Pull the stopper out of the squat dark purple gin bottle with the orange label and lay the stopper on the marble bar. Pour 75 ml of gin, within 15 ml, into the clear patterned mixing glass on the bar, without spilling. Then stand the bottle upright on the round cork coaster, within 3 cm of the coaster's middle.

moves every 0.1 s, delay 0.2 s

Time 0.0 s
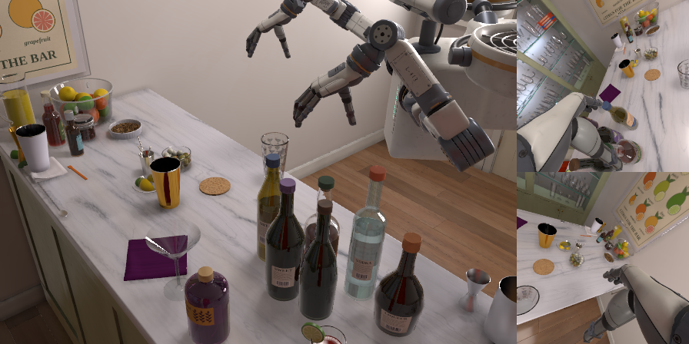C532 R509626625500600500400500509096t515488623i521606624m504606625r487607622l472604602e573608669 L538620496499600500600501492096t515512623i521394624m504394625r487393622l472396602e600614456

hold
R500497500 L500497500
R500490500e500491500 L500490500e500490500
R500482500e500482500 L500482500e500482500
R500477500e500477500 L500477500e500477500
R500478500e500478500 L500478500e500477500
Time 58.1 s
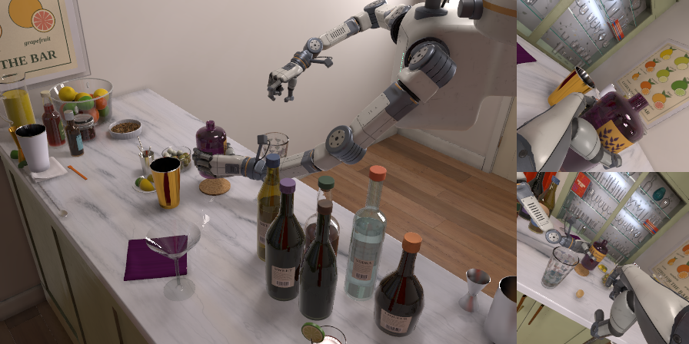C532 R518672631474594478428466440029t516516607i516577607m507543574r490540566l479540559e604612682 L463688576446501584584501554081t516508623i520412625m504412626r487411623l472409608e557653522

R501518500e501519500 L500518500e500520499
R501518500e501519500 L500517500e500520498
R501514500e501517500 L500513500e501521493
R501507500e502511501 L500505500e500515493
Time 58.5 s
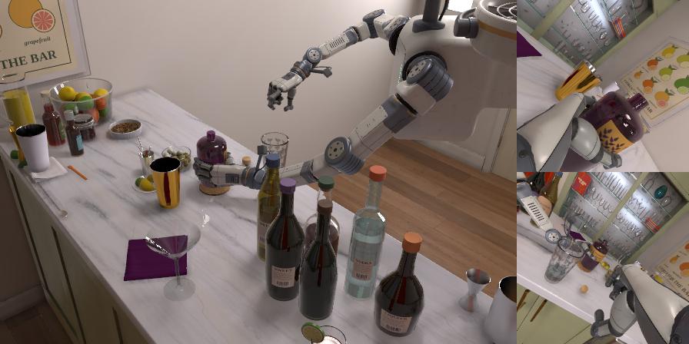C532 R518680631474594478428466440029t516516607i516577607m507543574r490540566l479540559e604620682 L463696576446500584584501554081t516508623i520412625m504412626r487411623l472409608e557661522

Le500506496
hold
hold
hold
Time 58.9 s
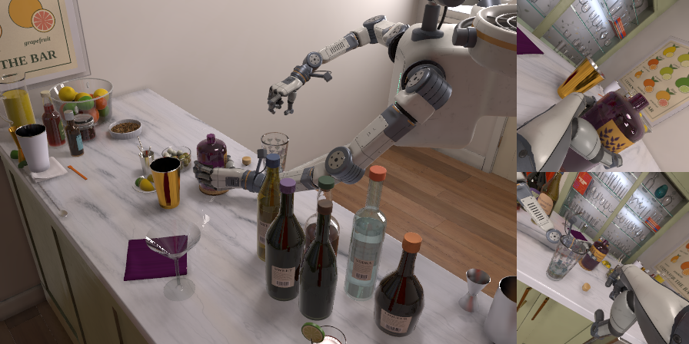C532 R518682631474594479428466440029t516516607i516577607m507543574r490540566l479540559e604623682 L463697576446501584584501554081t517508623i520412625m504412626r487411623l473409608e557665520

L501503499501500500500t498483502i501515500m500508499r500503500l500504501
Lt499494501i500506500m500503500r500501500l500502501
Lt500501500i500499500m500499500r500499500l499500500
Lt499503500i500497500m500497500r500497500l499498500
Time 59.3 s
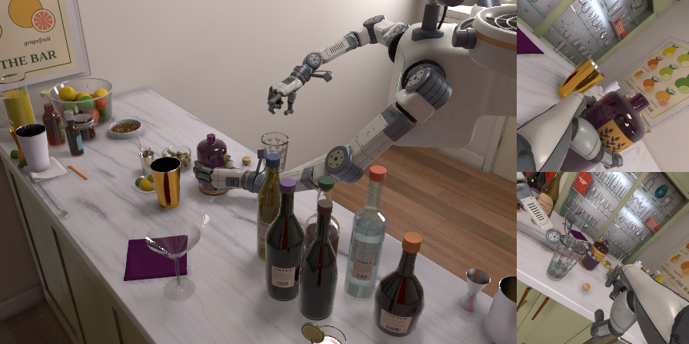C532 R518682631474594478428466440029t516516607i516577607m507543574r490540566l479540559e604623682 L463697576446500584584501554082t518509623i520411625m504412626r487411622l473408608e557665521

Lt499504500i500496501m500495500r500495500l499498499
Lt498508497i500482498m500481499r500486499l499487493
Lt496510494i500480495m500481497r500483497l498483490
Lt496509493i500486495m500485496r500484496l500488492
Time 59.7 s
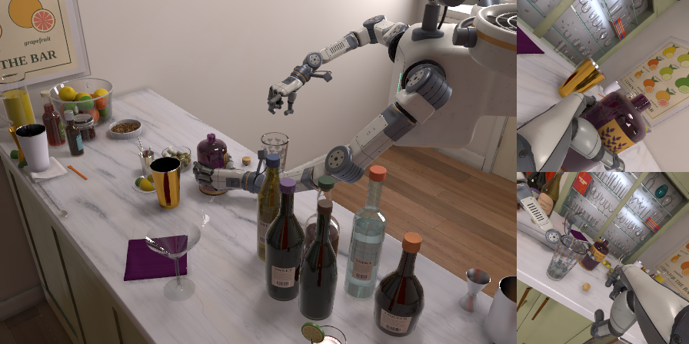C532 R518682631474594478428466440029t516516607i516577607m507543574r490540566l479540559e604623682 L464698576446500584584501554096t518518621i520402626m504403626r487403623l472401605e557665521

Lt496506494l500495497
Lt498505495i501499499
Lt499504497
Lt495502498l500501501
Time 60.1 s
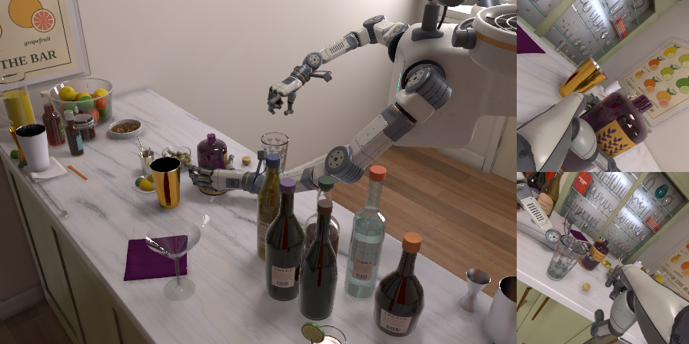C532 R518682631474594478428466440029t516516607i516577607m507543574r490540566l479540559e604623682 L463698576446500584584500554096t514529613i521388621m504388622r487388619l472389598e557665521

Lt500499502r501500500
Lt503494505
Lt504493506
Lt499491505
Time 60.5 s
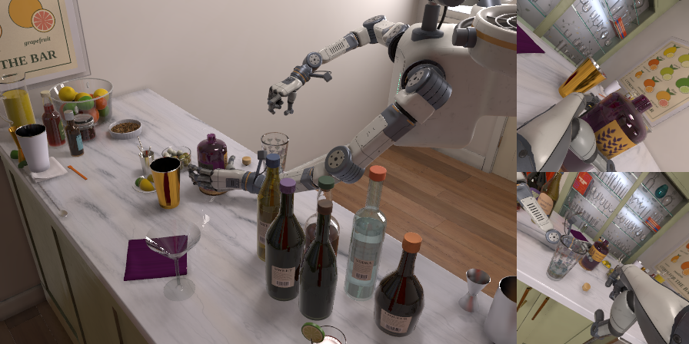C532 R518682631474594479428466440029t516516607i516577607m507543574r490540566l479540559e604623682 L463698576446500584584501554096t513528614i521389621m504388622r488388619l472390598e557665521

Lt501493503
Lt501495502
Rt500497503i499505505 Lt502502499i500495497m500494497r500494496l500495496
Rt500493512i499513517 L501500497t501507496i500493495m500493495r500493495
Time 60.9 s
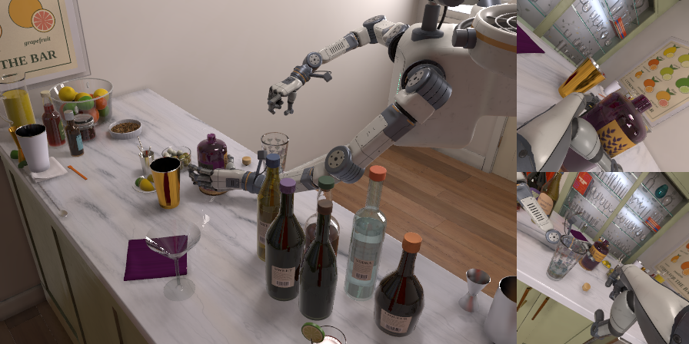C532 R518682631474594479428466440029t516516607i516577607m507543574r490540566l479540559e604623682 L463698576446500584584501554096t515518619i521389621m504388622r488388619l472390599e557665521

Rt499485516i499518516 L503499494t502506496i500494496l500495496
Rt499487512i500512509 L507498488t499503497
Rt501490505 L511496482t499501499
Rt502496502 L516491474
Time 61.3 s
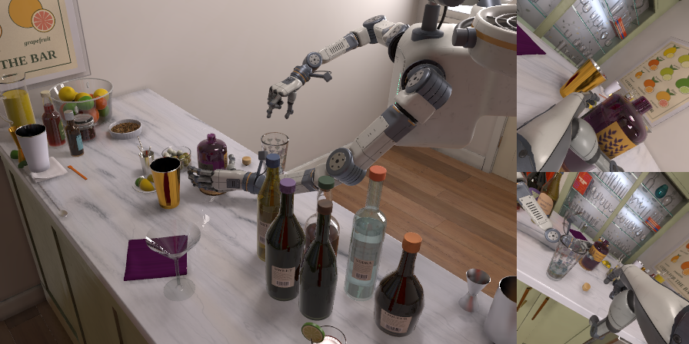C532 R518682631474594478428466440052t515502623i515596625m507543574r490540566l479540559e604623682 L465697573446500584584500554096t516525616i521382616m504381618r488381614l472385594e559666516

L520486469
Rt499499500 L521484468e521499456
L519483470e518495460
L514486477e514494471
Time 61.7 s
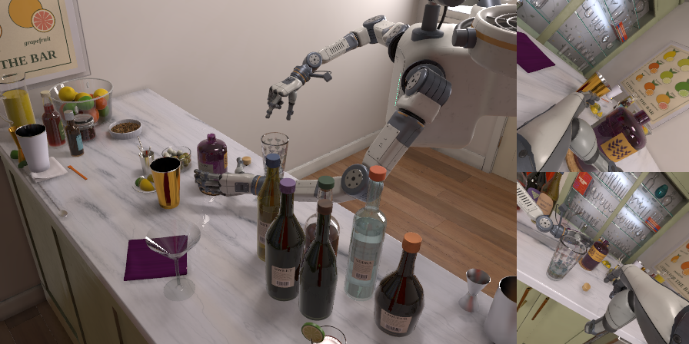C532 R518682631474594478428466440056t516498625i515596625m507543574r490540566l479540559e604623682 L473692561446500584584500554096t515525616i521382616m504381617r488381614l472384594e568667499

L510490485
L505495494
hold
R500500500
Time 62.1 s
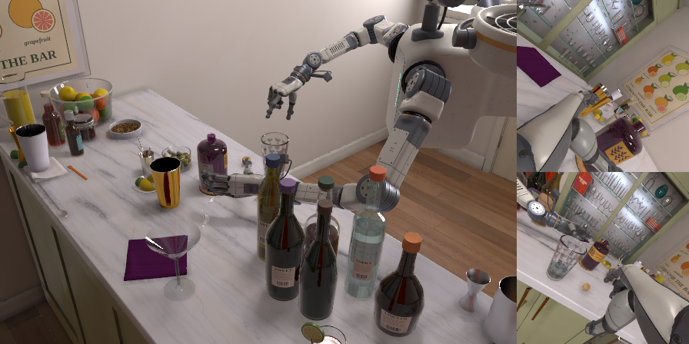C532 R518682631474594479428466440057t516498624i515596625m507543574r490540566l479540559e604623682 L477688554446500584584500554096t515525616i521382616m504381617r488381614l472384594e573666490

hold
L500500500
hold
hold
